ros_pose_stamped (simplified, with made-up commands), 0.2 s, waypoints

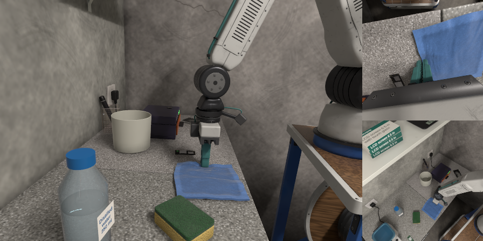R 640 112 796, 0 0 -100, -22 98 0, 4. Camera 603 682 1079, 18 -94 -28, -98 -20 4
pose: {position: {x: 0.6401, y: 0.1119, z: 0.7959}, orientation: {x: 0.109, y: -0.994, z: -0.001, w: 0.001}}
gripper: {position: 0.0039}

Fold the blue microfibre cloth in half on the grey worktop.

pose: {position: {x: 0.6397, y: 0.1120, z: 0.7911}, orientation: {x: 0.109, y: -0.994, z: -0.001, w: -0.002}}
